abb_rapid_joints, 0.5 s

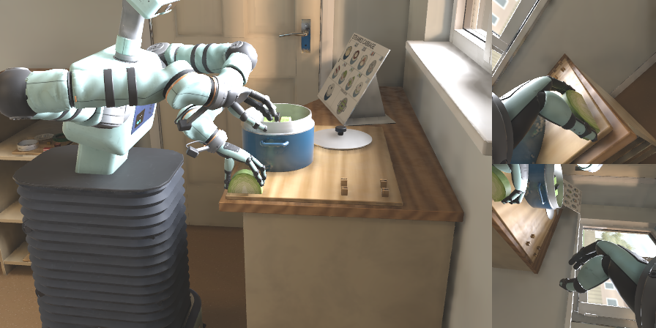R joints 97 122 -76 123 153 -27 -82, 519 -338 264, 76 0 -64, 22 94 26, 31, tips 13 18 105, 18 61 105, 3 62 106. L joints 120 7 -94 99 90 -109 159, 438 -152 37, 16 1 -99, -99 0 -16, 79, tips 13 7 104, 18 -84 106, 3 -85 105. Torso joints 132. Base. Camera 648 -1375 589, -15 92 -37, 99 15 -3
T_ROB_R: MoveAbsJ [97.2,122.1,-75.8,122.6,153.0,-26.7,-82.3], vmax, fine, tool0;
T_ROB_R: g_MoveTo 30.6;
T_ROB_R: Set_thumb [12.7,18.1,104.5];
T_ROB_R: Set_index [17.5,61.0,105.4];
T_ROB_R: Set_middle [3.0,61.6,105.6];
T_ROB_L: MoveAbsJ [119.6,7.2,-94.2,99.1,90.3,-109.3,158.7], vmax, fine, tool0;
T_ROB_L: g_MoveTo 79.2;
T_ROB_L: Set_thumb [12.9,7.4,104.2];
T_ROB_L: Set_index [17.9,-84.2,105.6];
T_ROB_L: Set_middle [3.3,-84.6,105.5];
Set_torso [132.1];
Set_base [0.0,0.0,0.0];

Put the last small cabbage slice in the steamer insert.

T_ROB_R: MoveAbsJ [97.2,122.2,-75.7,122.6,152.9,-26.6,-82.2], vmax, fine, tool0;
T_ROB_R: Set_thumb [12.0,18.4,104.6];
T_ROB_R: Set_index [17.5,60.8,105.4];
T_ROB_L: MoveAbsJ [121.5,10.2,-92.3,102.0,91.0,-109.3,156.5], vmax, fine, tool0;
T_ROB_L: g_MoveTo 64.2;
T_ROB_L: Set_thumb [12.9,-9.7,107.0];
T_ROB_L: Set_index [17.6,-73.8,107.4];
T_ROB_L: Set_middle [3.4,-77.9,105.7];
Set_base [-0.2,-0.2,0.0];
